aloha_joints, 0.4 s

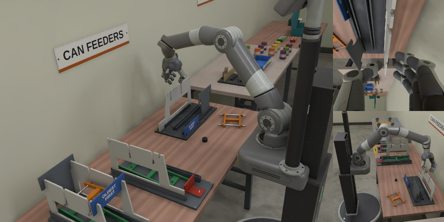R joints 14 36 4 71 -50 73 -25, 731 -250 1060, 14 -43 -89, 99 11 10, 30, tips 0 -28 176, 30 26 178, 0 26 178, -30 26 178. Torso joints 708. Base. Camera -256 1161 1748, 54 -70 -46, -81 -58 -7
[0.247, 0.624, 0.069, 1.245, -0.865, 1.279, -0.441, 0.20, 0.000, -0.028, 0.176, 0.030, 0.026, 0.178, 0.000, 0.026, 0.178, -0.030, 0.026, 0.178, 0.708, 0.000, 0.000, 0.000]

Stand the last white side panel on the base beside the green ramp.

[0.246, 0.626, 0.069, 1.246, -0.866, 1.274, -0.437, 0.15, 0.000, -0.023, 0.176, 0.030, 0.022, 0.178, 0.000, 0.021, 0.178, -0.030, 0.022, 0.178, 0.707, 0.000, 0.000, 0.000]
